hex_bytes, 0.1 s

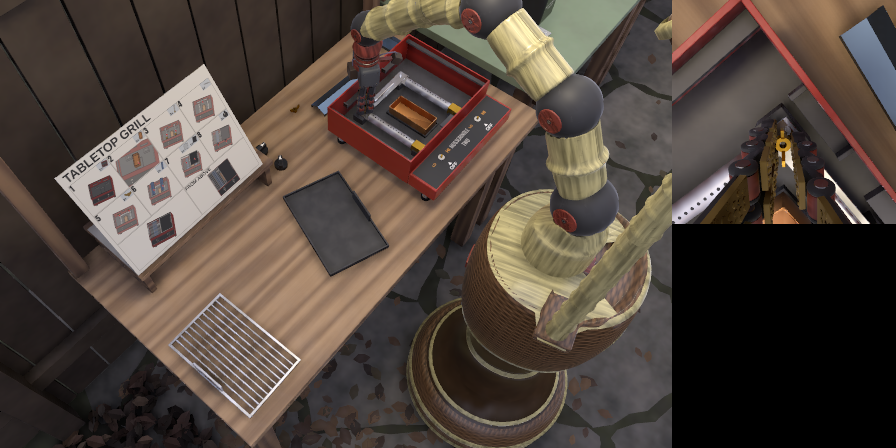R 74 1313 1134, 0 100 0, -23 0 97, 11. Base. Camera 2218, 0 87 50, 100 0 0

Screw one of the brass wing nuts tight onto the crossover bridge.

7F98017FD802800A7BFF1800800800
